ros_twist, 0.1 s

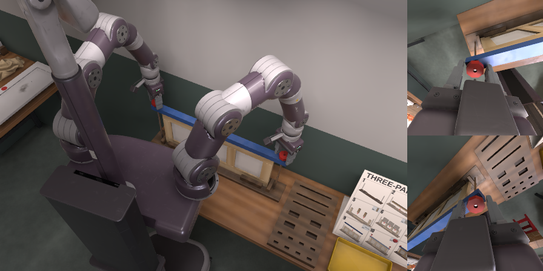R 359 -419 267, 1 0 -100, -61 -79 0, 50. L 457 152 268, -1 0 -100, -60 -80 1, 50. Base. Camera -400 -393 1276, 58 22 -78, 34 -94 -2

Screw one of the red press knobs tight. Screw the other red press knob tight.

right_twist: {linear: {x: -0.004, y: 0.004, z: -0.001}, angular: {x: -0.08, y: 0.03, z: 2.02}}
right_gripper: {position: 0.050}
left_twist: {linear: {x: -0.001, y: 0.000, z: -0.008}, angular: {x: -0.01, y: -0.04, z: 2.03}}
left_gripper: {position: 0.050}
cmd_vel: {linear: {x: 0.000, y: 0.000}, angular: {z: 0.00}}
